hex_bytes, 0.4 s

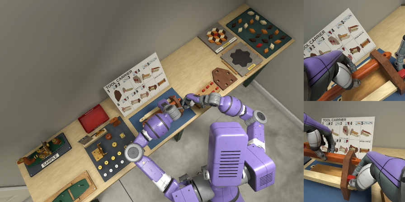R 124 1225 436, -48 82 -32, -56 0 83, 0, tips 16 36 124, 16 59 125, 7 45 63, -10 44 56. L 0 1193 408, 2 100 -3, 52 -4 -85, 18, tips 17 -34 125, 22 -67 125, 3 -66 124, -10 -40 66. Base. Camera 1349, -7 93 36, 100 8 0

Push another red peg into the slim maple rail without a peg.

7E17EA8347F07C07F6FFA800800800800800800800800800800800800800800800800800800F7F800800800800800800800800800800800800800800800
